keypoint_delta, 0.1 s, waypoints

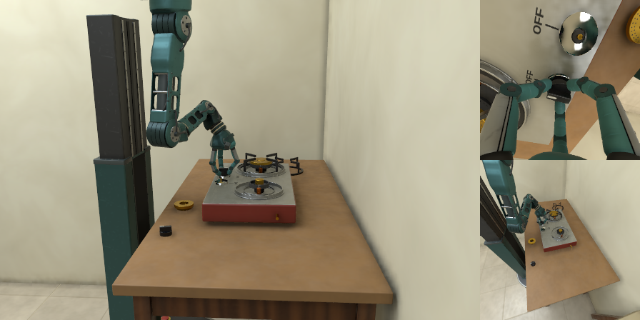R -69 429 1532, 0 100 1, -96 0 28, 29, tips 0 -23 151, 18 10 151, -21 12 151. Base. Camera 527, 0 24 97, 100 1 0

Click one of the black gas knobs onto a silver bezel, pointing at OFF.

R500501501486500501514500494t500504499i494496498m507496498 B500500500
